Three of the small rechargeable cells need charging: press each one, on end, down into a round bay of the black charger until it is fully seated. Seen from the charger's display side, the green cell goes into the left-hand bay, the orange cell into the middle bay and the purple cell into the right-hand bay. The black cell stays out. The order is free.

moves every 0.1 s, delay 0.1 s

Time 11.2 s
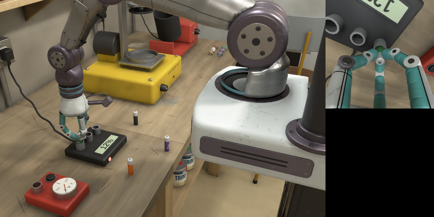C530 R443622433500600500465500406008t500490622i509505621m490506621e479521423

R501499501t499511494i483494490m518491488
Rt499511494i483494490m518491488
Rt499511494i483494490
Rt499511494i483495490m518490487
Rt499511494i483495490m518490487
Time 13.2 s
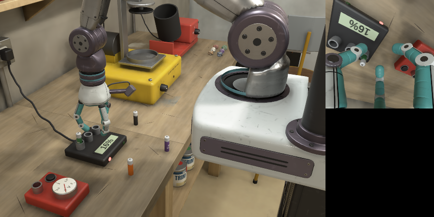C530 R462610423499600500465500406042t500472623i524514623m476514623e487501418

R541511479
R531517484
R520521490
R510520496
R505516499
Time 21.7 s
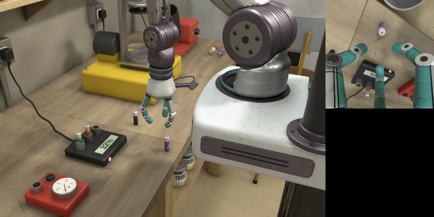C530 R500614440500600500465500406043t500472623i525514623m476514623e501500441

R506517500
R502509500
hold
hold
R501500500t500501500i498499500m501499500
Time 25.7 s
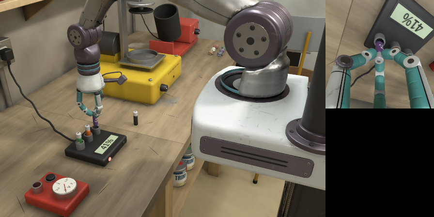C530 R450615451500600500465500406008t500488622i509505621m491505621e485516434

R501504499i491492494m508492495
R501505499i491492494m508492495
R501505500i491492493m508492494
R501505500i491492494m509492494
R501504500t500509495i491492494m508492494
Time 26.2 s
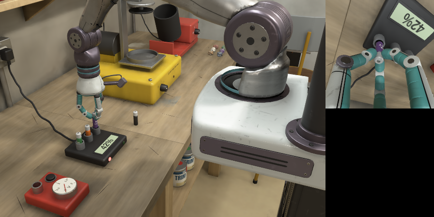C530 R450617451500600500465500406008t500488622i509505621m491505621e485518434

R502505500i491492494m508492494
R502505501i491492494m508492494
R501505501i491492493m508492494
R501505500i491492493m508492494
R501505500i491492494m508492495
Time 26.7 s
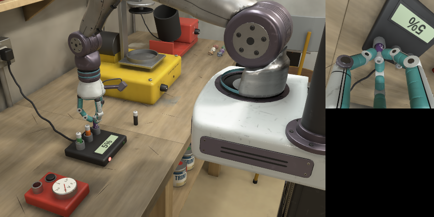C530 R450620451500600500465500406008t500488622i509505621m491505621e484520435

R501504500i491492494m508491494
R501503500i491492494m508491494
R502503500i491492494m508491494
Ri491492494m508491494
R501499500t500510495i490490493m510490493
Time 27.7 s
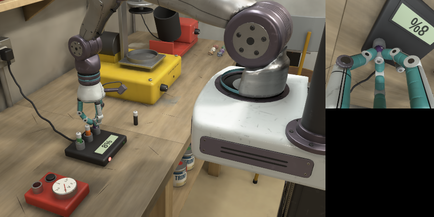C530 R450622451500600500465500406008t500488622i509505621m491505621e484522435

Rt500511494i488490492m511491492
Rt500505498i494495497m505495497
R502499500t500499500i501500500m499500500
Rt500498500i502501500m498501500
R501498501t500496500i504502500m496502500
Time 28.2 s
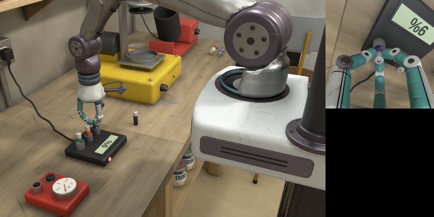C530 R450622451500600500465500406010t500487622i509505622m491505621e484522435

R501493501t500488500i511507500m489506500
R501486501t500475500i522513501m478513501
R502476500t500476501i523513502m478513502
R504465499i517510501
R508460498m491505500
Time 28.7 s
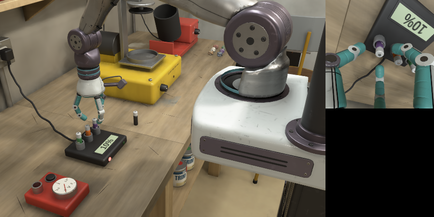C530 R450617451500600500465500406052t500465623i527516623m473516623e485517434

R513461496500500500500m496502500
R517466494t500499500
R518473494
R515481495
R511487496
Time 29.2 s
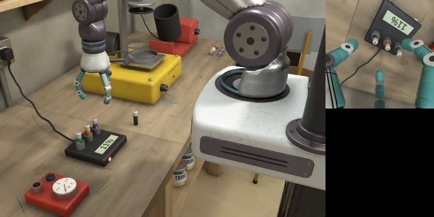C530 R457598449499600500465500406069t500459623i536521623m464521623e493500430

R507492498
R504496499
R502499500
hold
hold
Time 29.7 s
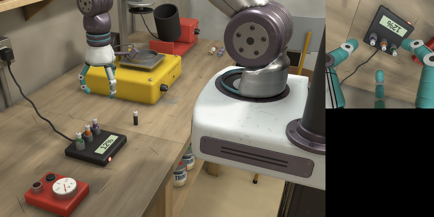C530 R460594447500600500465500406070t500459623i536521623m464521623e495496429

hold
hold
hold
hold
hold
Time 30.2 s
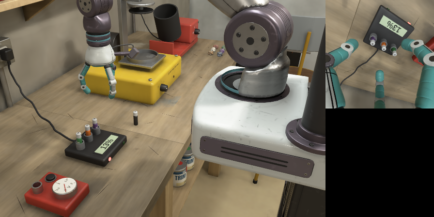C530 R460594447500600500465500406070t500459623i536521623m464521623e495496429

hold
hold
hold
hold
hold
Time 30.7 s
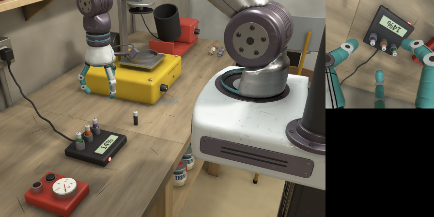C530 R460594447500600500465500406070t500459623i536521623m464521623e495496429

hold
hold
hold
hold
hold
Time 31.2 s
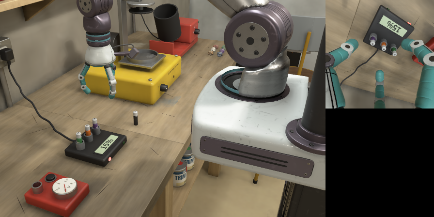C530 R460594447500600500465500406070t500459623i536521623m464521623e495496429

done
